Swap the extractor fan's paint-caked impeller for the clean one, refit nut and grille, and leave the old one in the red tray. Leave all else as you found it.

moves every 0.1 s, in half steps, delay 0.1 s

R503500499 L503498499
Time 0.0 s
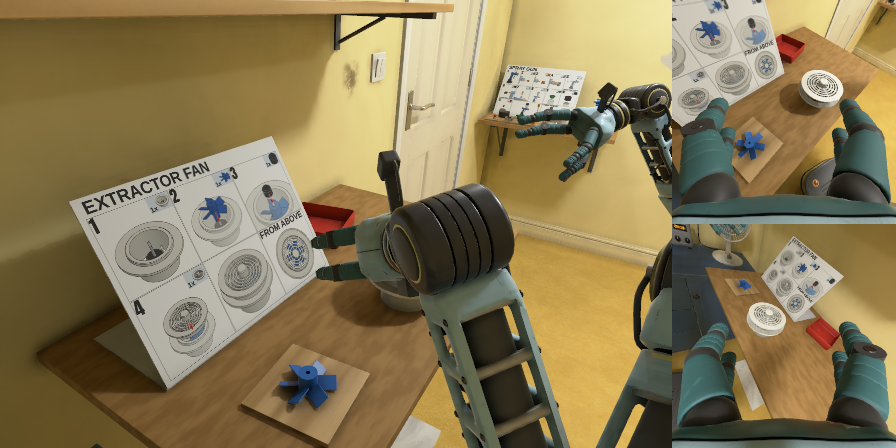C527 R601562461410535473461463584112t519434631i519566631m481566631r481434631e694602457 L515568369485553584597492523112t519566631i519434631m481434631r481566631e556603296

R503494499 L503494499
R503480499e499480502 L503480499e498480499
R501462498e499462502 L501462498e498464499
R501448498e499450502 L501448498e498450499
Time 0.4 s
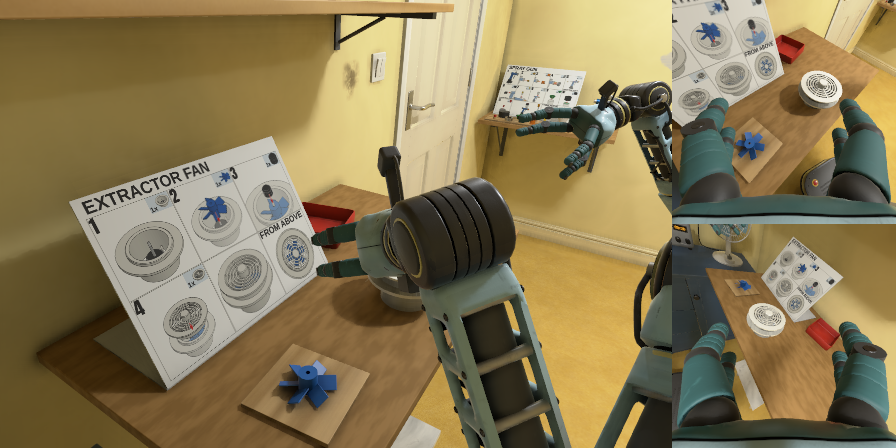C527 R601560461410535473461464584112t519434631i519566631m481566631r481434631e694602458 L515566370485553584597492523112t519566631i519434631m481434631r481566631e555602296

R503446499e499448502 L503446499e497448501
R503454499e502454496 L503454499e504454502
R503470499e503468495 L503470499e506470501
hold
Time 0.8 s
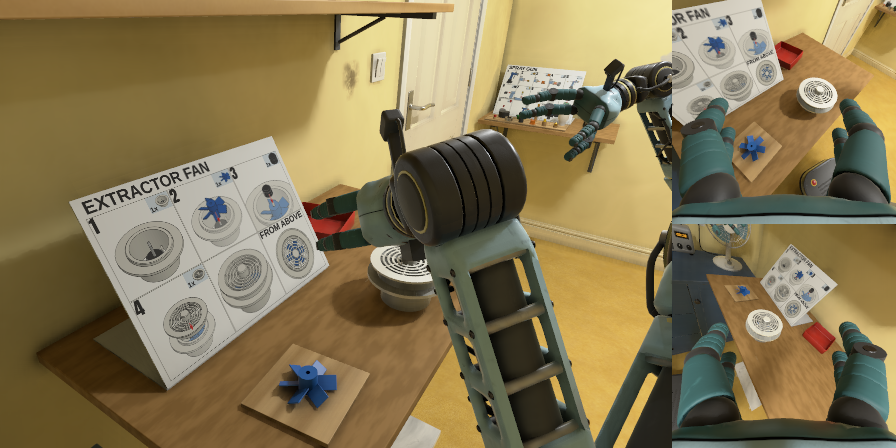C527 R601551461410535473461464584112t519434631i519566631m481566631r481434631e694593458 L515558369485553584597492523112t519566631i519434631m481434631r481566631e555593296

hold
hold
hold
B502496503
B507488508
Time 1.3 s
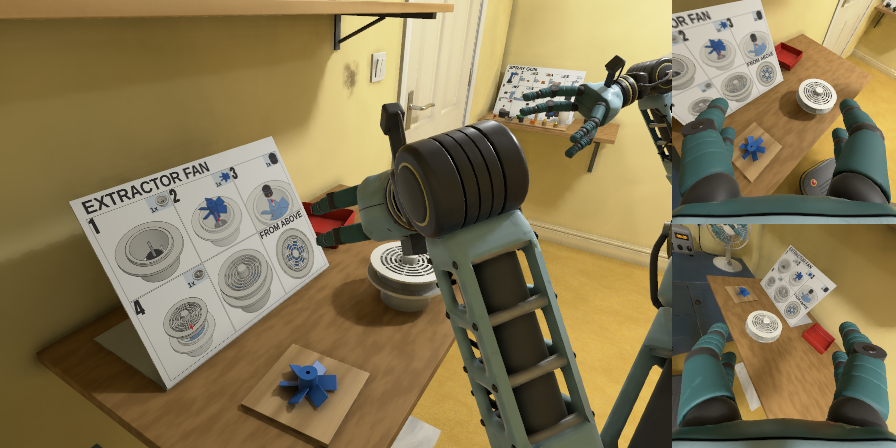C527 R601550461410535473461464584112t519434631i519566631m481566631r481434631e694591457 L515557369485553584597492523112t519566631i519434631m481434631r481566631e556591296

B514478515
B520468522
B524460528
B528453533
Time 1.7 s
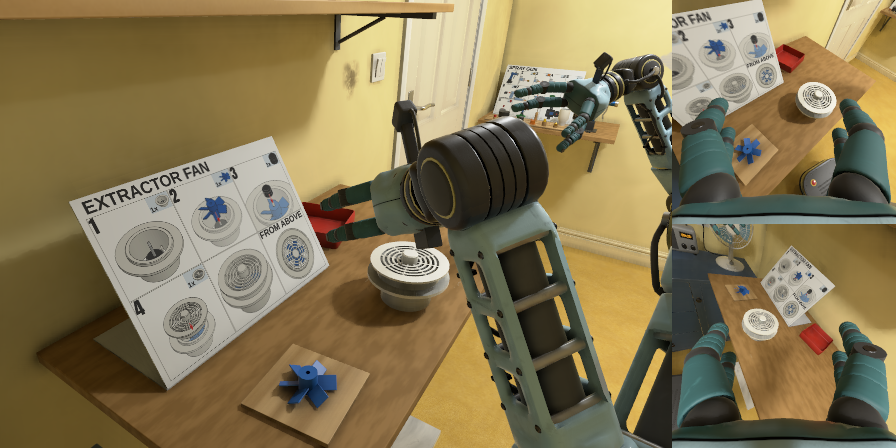C527 R600550470412535469456463582112t519434631i519566631m481566631r481434631e693591469 L518557374480552583596492528112t519566631i519434631m481434631r481566631e561591302

R502500501 B532449536
B535446538
B535445539
B534446539
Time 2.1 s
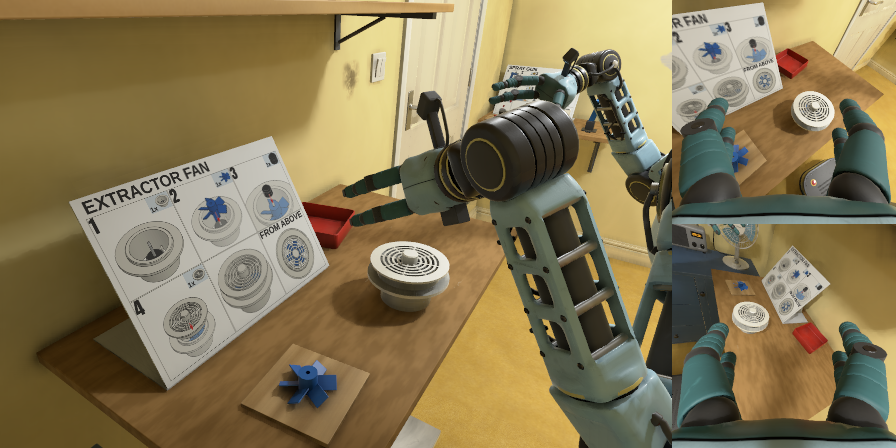C527 R595550491416535459447463577112t519434631i519566631m481566631r481434631e688591498 L524557386471552580592492539112t519566631i519434631m481434631r481566631e575591318

B532448537
B530452534
B526459529
B520467523
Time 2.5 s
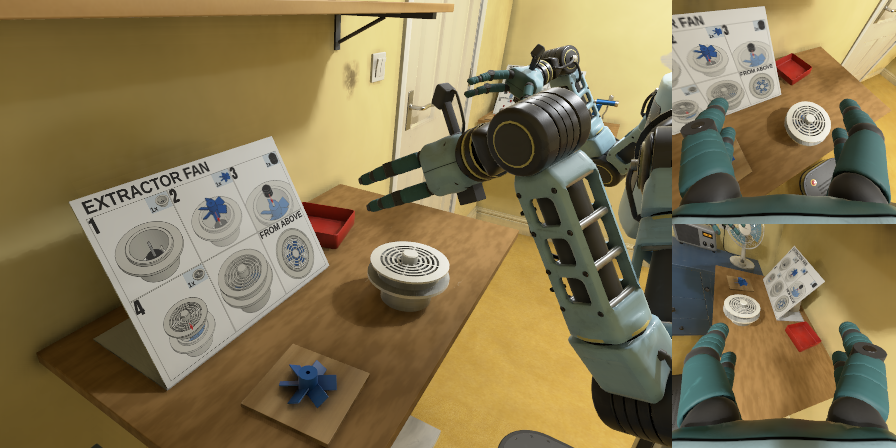C527 R588550510421535450439464571112t519434631i519566631m481566631r481434631e679591528 L529556399462553576587492548112t519566631i519434631m481434631r481566631e587591337

B514476517
B509485511
hold
hold
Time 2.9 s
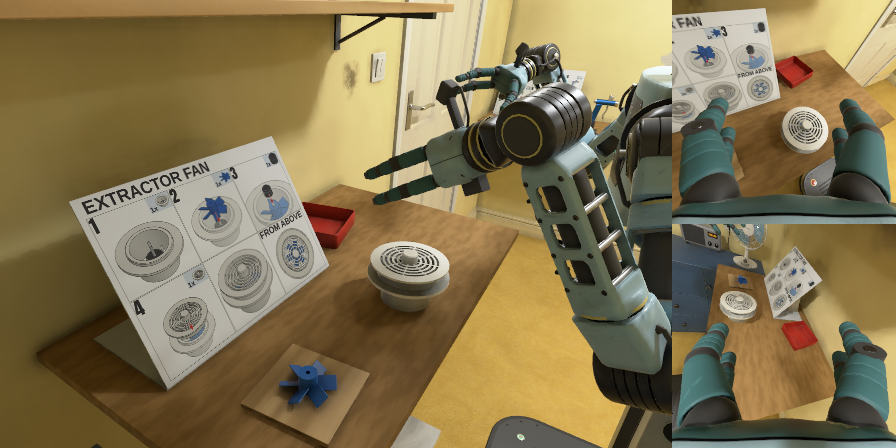C527 R584550518423535446436464568112t519434631i519566631m481566631r481434631e674591542 L531557404459553574585492552112t519566631i519434631m481434631r481566631e592591346

hold
hold
hold
hold
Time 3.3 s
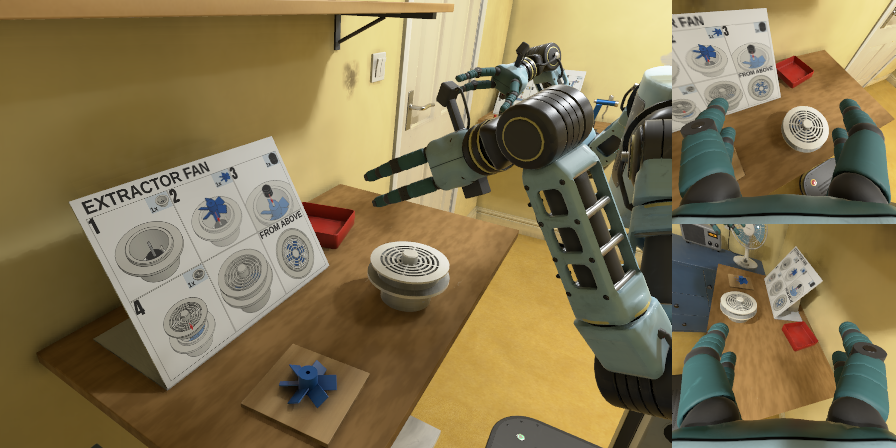C527 R584550517423535447436463568112t519434631i519566631m481566631r481434631e674591543 L530557403459552575585492552112t519566631i519434631m481434631r481566631e592591346

hold
hold
R495516478496500500500 L505512516510482471500t500498500i500503500m500503500r500497500
R488536456493502501500 L508524533518466442500t500488500i500512500m500512500r500488500
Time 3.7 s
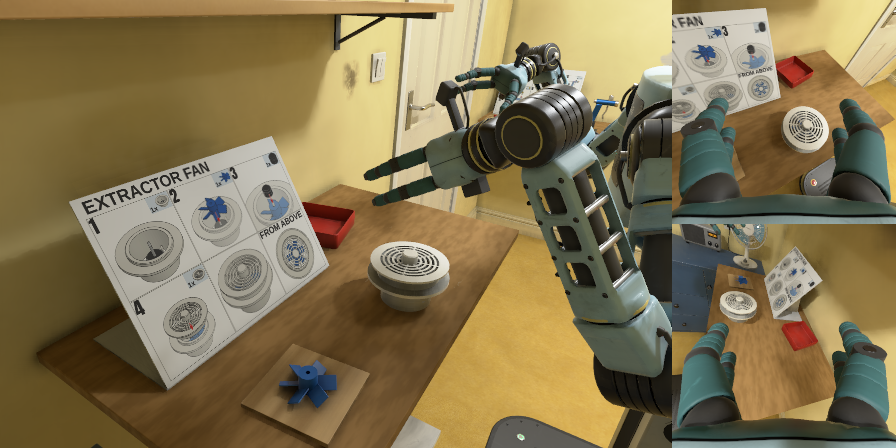C527 R584550517423535447436464568112t519434631i519566631m481566631r481434631e674591543 L530557403459553575584491553112t519566631i519434631m481434631r481566631e592591346

R478558431487502498500 L512534548524452420500t500488500i500512500m500512500r500488500
R472572412485504499500 L513536551526446417500t500489500i500511500m500511500r500489500
R467582399483504498500 L513536551525442414500t500489500i500511500m500511500r500489500
R467590390480504499500e520552423 L513538551524440416500t500489500i500511500m500511500r500489500
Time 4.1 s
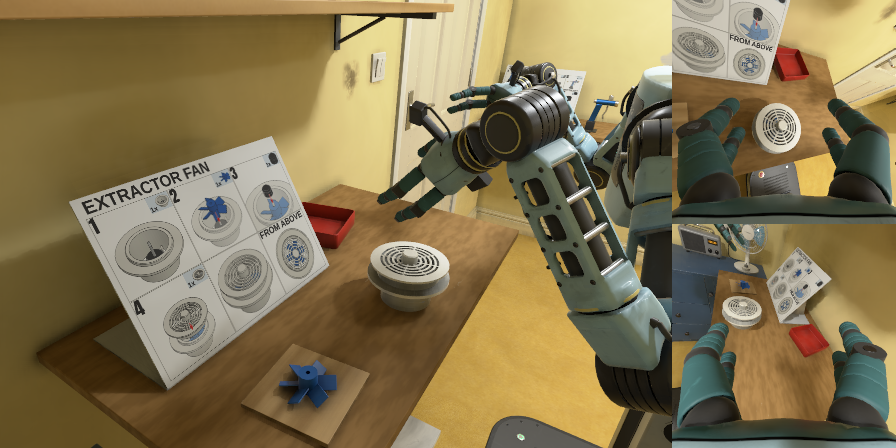C527 R579561505422532445437469571112t519434631i519566631m481566631r481434631e676596537 L532563411464560571553450569090t519553631i519447631m481447631r481553631e592589344

R466592387480502499500e518550415 L513538551521438417500t500489500i500511500m500511500r500489500
R465594387480502499500e516546410 L513540551521436417500t500489500i500511500m500511500r500489500
R465594387480502499500e514538409 L513538551518434418500t500497500i500505500m500505500r500495500
R465594387479504498500 L512540548516432419500t500484498i500524497m500524497r500476497
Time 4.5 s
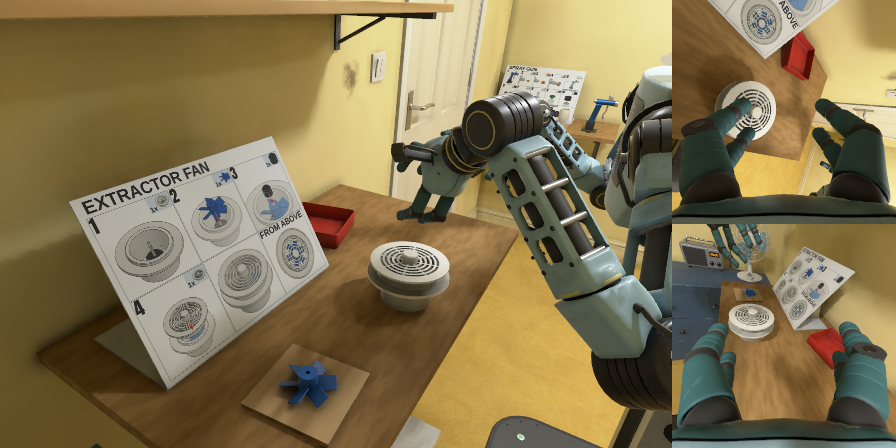C527 R573577486422525443438478576112t519434631i519566631m481566631r481434631e679605523 L534570420471568567494428569063t519539631i519459631m481459631r481541631e588585342

R464596388479502497500 L512540548515430420500t500497500i500504500m500504500r500496500
R462596387479502497500 L512542548514430422500t500483496i500525494m500525494r500475494
R462596392481502497500e494516421 L511544546511428423500t500505500i500493500m500493500r500507500
R461592398481502497500e489512428 L512546544509426424500
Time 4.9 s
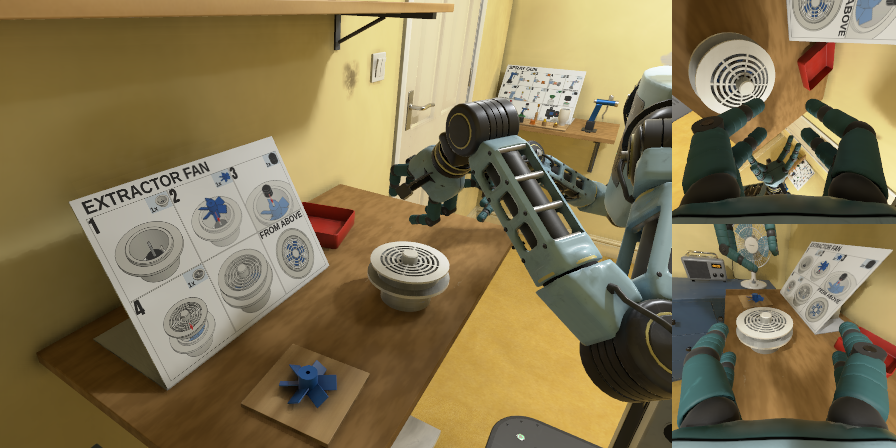C527 R565593466421519442439489579112t519434631i519566631m481566631r481434631e680610508 L535578428478575563436441548034t519526630i519476630m481476630r481524630e583580341

R462586410483502498500e482508442 L511548541508424426500
R465576422485500499500e477506457 L509550536505424427500
R469564440489500499500e474504471 L506552528505426431500
R474550458492500498500 L505548521502432438500
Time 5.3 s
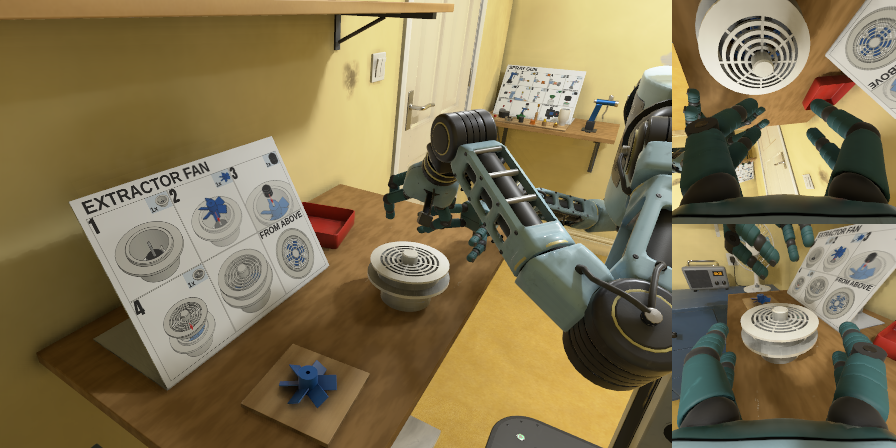C527 R558607451421513441440497580112t519434631i519566631m481566631r481434631e677612497 L537587435486581558403477509054t519535631i519465631m481465631r481535631e577575341

R485532477 L505534512501452458500
R494516490
hold
hold
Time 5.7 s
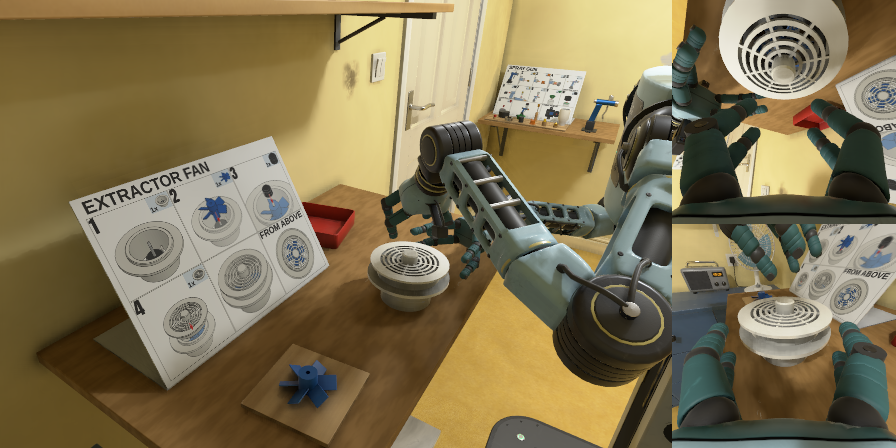C527 R555613446421512440440500580112t519434631i519566631m481566631r481434631e674612495 L537592437490583555402500482055t519535631i519464631m481464631r481536631e574575343

hold
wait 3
R504498502 L504496502
hold
hold
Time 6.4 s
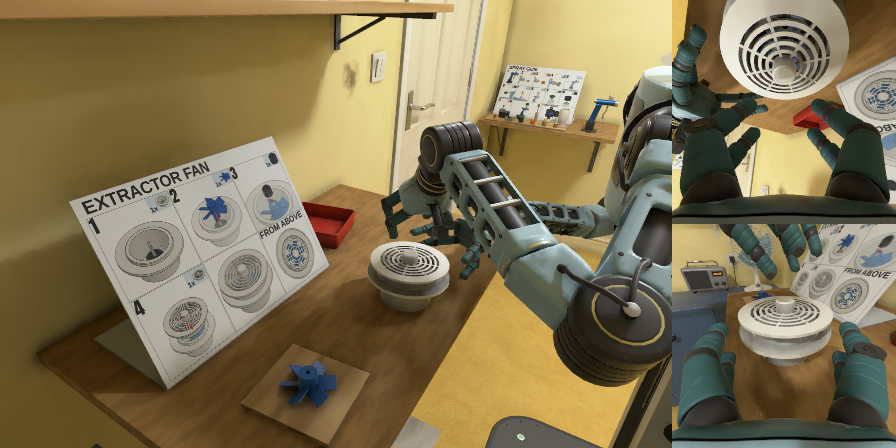C527 R555613446421513440440500580112t519434631i519566631m481566631r481434631e674612495 L537592437490583555402500482055t519535631i519464631m481464631r481536631e574575343

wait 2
Rt500495498i500505498m500505498r500495498
Rt500486493i500515493m500515493r500485493
Rt500477486i500523486m500523486r500477486
Rt500477484i500523484m500523484r500477484
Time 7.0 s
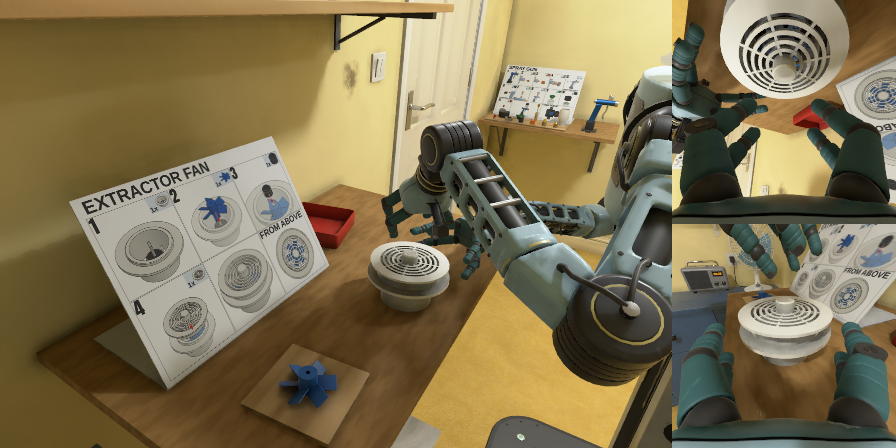C527 R555613447421513440440500580112t519429629i519571629m481571629r481429629e674612495 L537592437490583555402500482055t519535631i519464631m481464631r481536631e574575343

Ri500516487m500516487r500484487
hold
hold
hold
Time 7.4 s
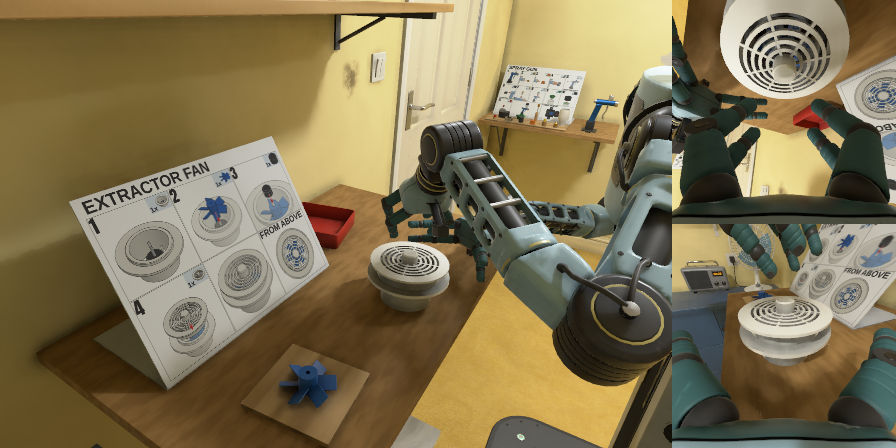C527 R555613447421513440440500580112t519406613i519592615m481592615r481408615e674612495 L537592437490583555402500482055t519535631i519464631m481464631r481536631e574575343

R493512492 L505518503t500495500i500505500m500505500r500495500e510514503
R479526483 L504536504
R464534473 L504550504t500495500
R453530468 L503550504t500495500i500505500m500505500r500495500
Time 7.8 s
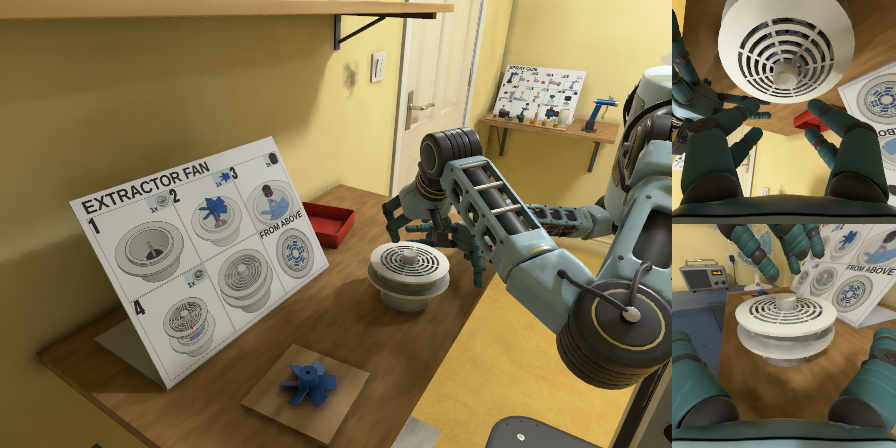C527 R552616444421512440440500580112t519406613i519592615m481592615r481408615e670612495 L538597437490583555402500482047t519531631i519468631m481468631r481532631e576578344

R452520465 L504544502t500496500i500505500m500505500r500495500
R459510466 L504534502t500495500
R467504472 L503520499t500496500i500505500m500505500r500495500
R475500479 Lt500496500i500505500m500505500r500495500
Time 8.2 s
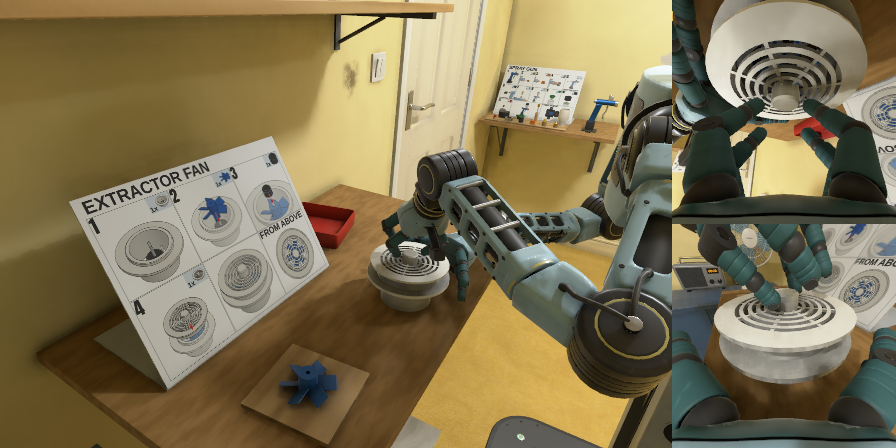C527 R545619439421512440440500580112t519406613i519592615m481592615r481408615e663611493 L538604438491583555402500482038t519526631i519472631m481472631r481528631e578579343

R484500488 Lt500496500
R494498495 Lt500496500i500504500m500504500r500496500
Lt500496500i500504500m500504500r500496500
Lt500501500i500504500m500504500r500496500
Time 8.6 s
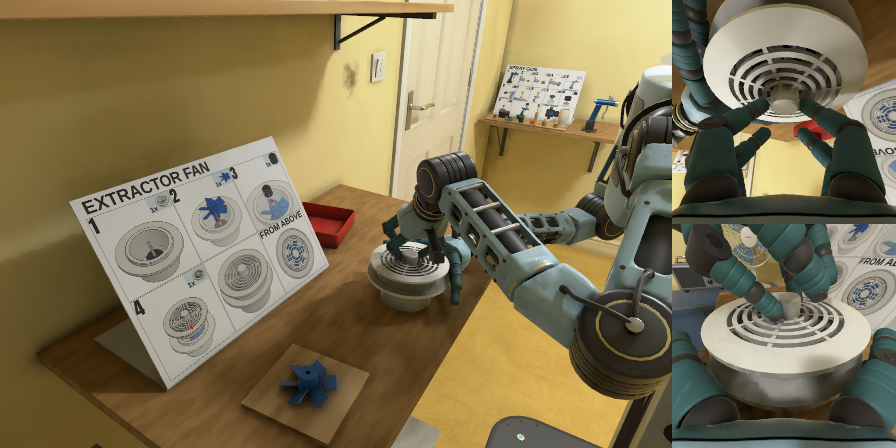C527 R542619436421512440440500580112t519406613i519592615m481592615r481408615e659611491 L537604437490583555402500482029t519522631i519477631m481477631r481523631e579580343

Li500504500m500504500r500496500
Li500499500m500504500r500496500
Rt500511509i500491508m500491508r500510508 Lm500504500r500496500
Rt500523516i500483512m500483512r500518512 Lm500504500r500496500
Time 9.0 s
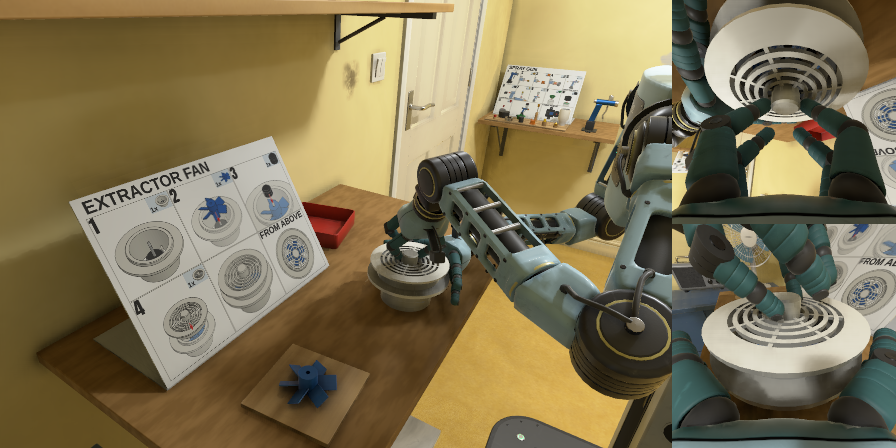C527 R542619436421513440440500580112t519406613i519592615m481592615r481408615e659611491 L538604437490583555402500482029t519524631i519479631m481482631r481518631e579580343

Rt500523515i500481512m500481512r500518512 Lm500504500r500496500
Ri500485509m500485509r500515509 Lm500504500r500496500
Rt500507503i500491505m500491505 Lm500501500r500499500
Rt500507503i500490505 Lt500487496i500520493m500518492r500482492
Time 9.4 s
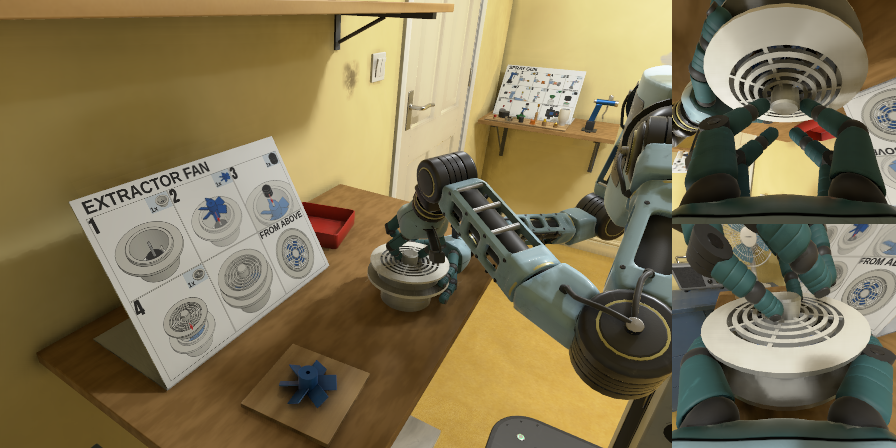C527 R542619437421513440440500580112t519429629i519574628m481573628r481427628e659611491 L537604437490583555402500482030t519524631i519478631m481486631r481514631e579580343

Rt500507502i500489505 Lt500496500i500505500m500504500r500496500
Rt500505502i500489505 Lt500502500i500498500
Rt500501500i500492503 Li500498501m500499503r500501503
Rt500498499i500496501 L504500502t500501500m500502501r500498501
R503498499500500500500t500495499i500499500 Lm500504500r500496500
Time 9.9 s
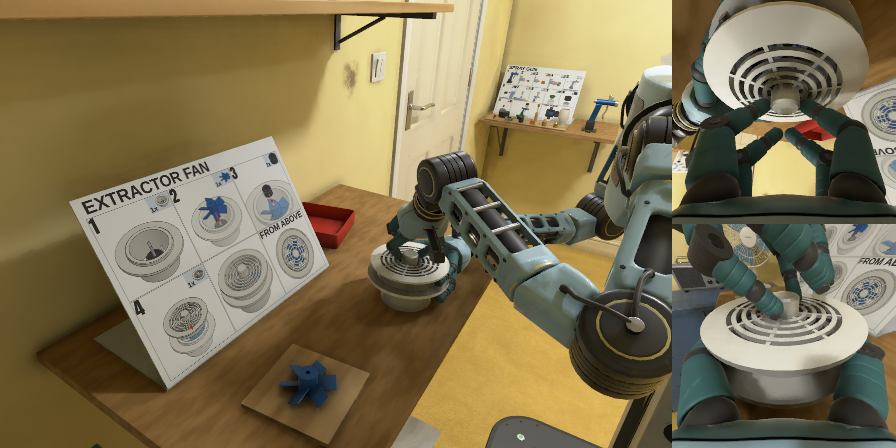C527 R542619437421512440440500580112t519434631i519566631m481570630r481430629e659611491 L537604437490583555402500482029t519524631i519479631m481491630r481509630e579579343

Lt500495499i500509498m500508497r500492497
Rt500499500i500506498 Lt500480493i500530486m500526483r500474483
Rt500502500i500509496 Lt500470485i500543471m500539467r500461467
Ri500510495 Lt500488498i500522492
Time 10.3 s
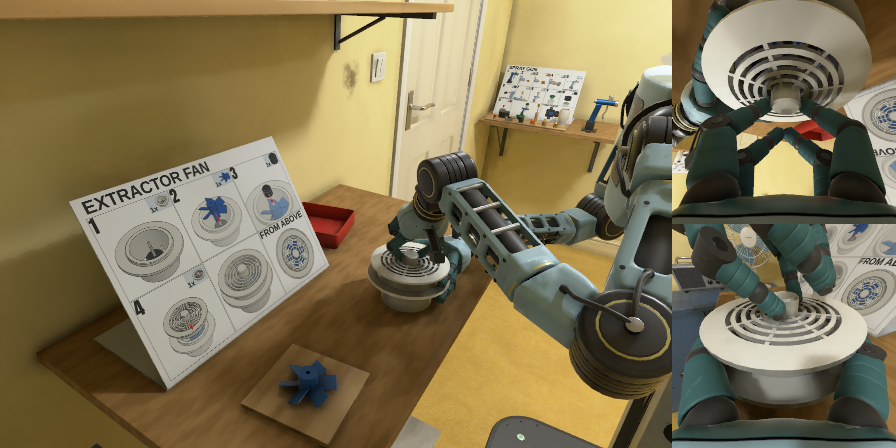C527 R542619436421512440440500580112t518429630i519567631m481570630r481430629e659611491 L538604438490583555402500482024t519521630i519482631m481495630r481505630e579580343

Ri500508495 Lt500483499i500519492
Rt500501500i500499500
Ri500495502
Ri500494503 Lt500485497i500522491
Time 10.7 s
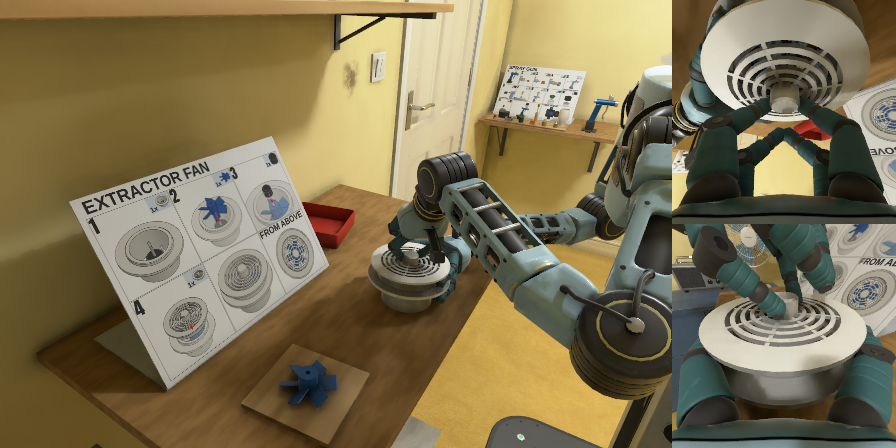C527 R542619436421512440440500580112t518432630i519576626m481570630r481430629e659611491 L537604437490583555402500482023t518519633i519480631m481495630r481505630e579579343

hold
Ri500495503 Li500522491
Ri500494503
Ri500493504
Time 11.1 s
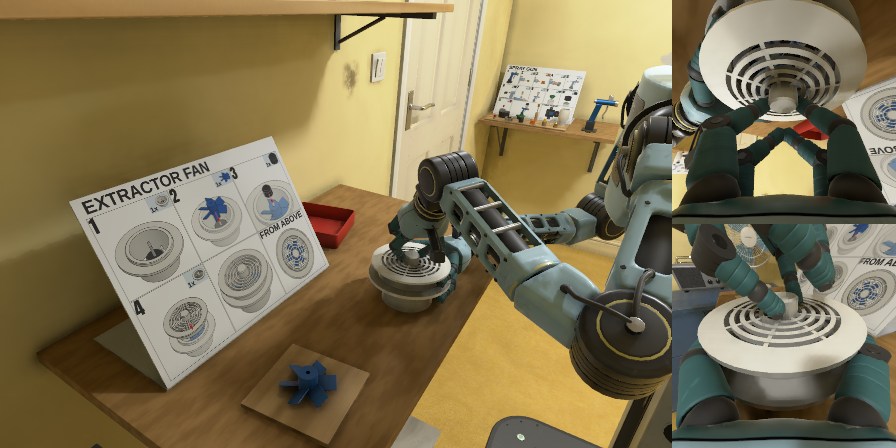C527 R542619436421512440440500580112t518432630i519569630m481570630r481430629e659611491 L537604437490583555402499482023t518518634i519479632m481495630r481505630e579579343

hold
Ri500498501
Ri500502499
Ri500505497
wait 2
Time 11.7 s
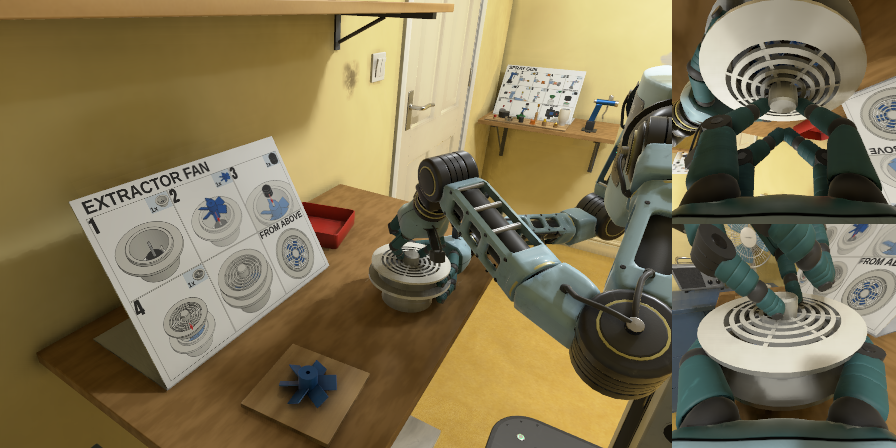C527 R542619436421512440440500580112t518432630i519569630m481570630r481430629e659611491 L537604437490583555402499482023t518518634i519479632m481495630r481505630e579579343

R502502501i500500499
R501508503
R501512503i500499501 L504500502
R502512501 L504498502
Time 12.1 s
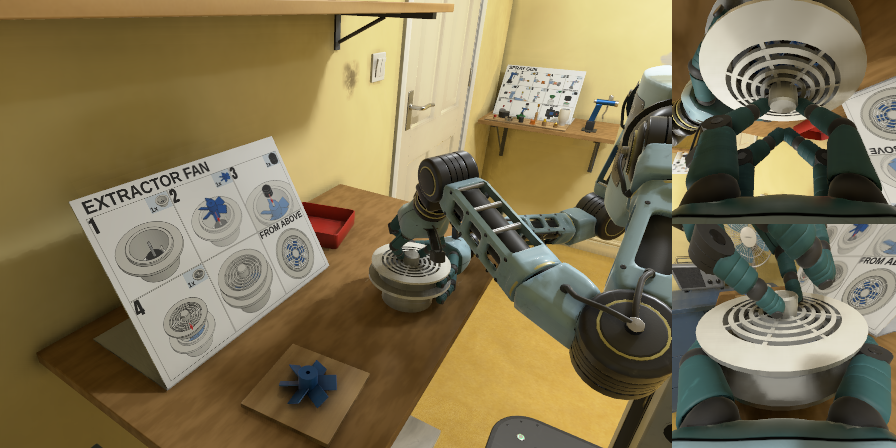C527 R542620436421512440440500580112t518432630i519570629m481570630r481430629e659611491 L537604437490583555402499482023t518518634i519479632m481495630r481505630e579579343

R502510501e495500515 L504494502
hold
R502498501500500500500e498500499 L502500501500500500500
Ri500499500e502500492 L502500501
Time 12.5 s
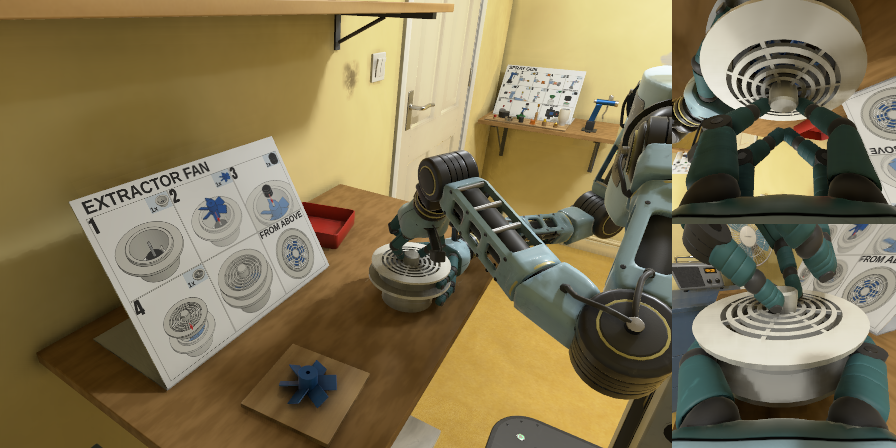C527 R542621437420512441440499580112t520431630i519570630m481570630r481430629e658611493 L537604437490583555402500482023t518518634i519479632m481495630r481505630e579579343

hold
R502500501
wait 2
R502504501
R501508503e494498513 L501500503501500498500
